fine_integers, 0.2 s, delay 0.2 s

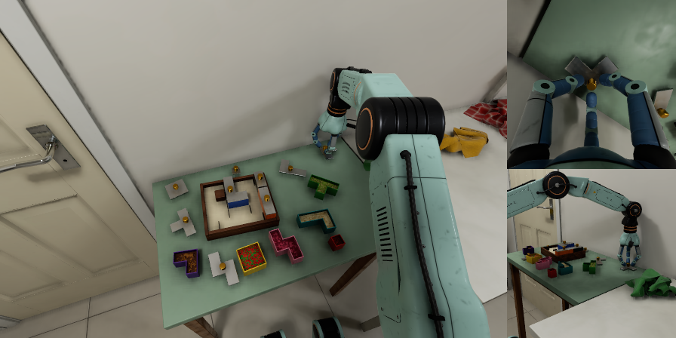R 608 -204 29, 0 0 -100, -33 94 0, 27, tips 0 -21 146, 19 11 147, -19 11 146. Base. Camera 53 193 638, 63 -15 -76, -22 -97 0
60813,-20352,2905,5236,-30950,6,2743,0,-2142,14608,1897,1100,14699,-1887,1091,14618,0,0,0

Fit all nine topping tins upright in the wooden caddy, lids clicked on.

60812,-20343,2802,5234,-30953,8,1825,0,-1742,14708,1397,800,14699,-1587,891,14718,-1,-3,0
